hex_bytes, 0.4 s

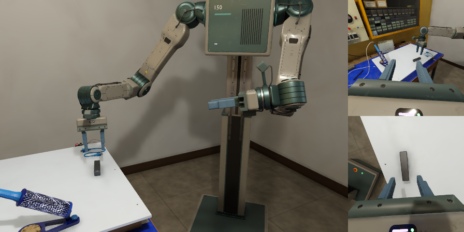R -316 438 1004, 5 99 -16, -97 1 -25, 52. L 114 204 772, -96 19 23, 26 15 96, 50. Camera 524, 0 29 96, 100 1 0

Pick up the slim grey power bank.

8107E993480180D7FF9528008008008008008008C3
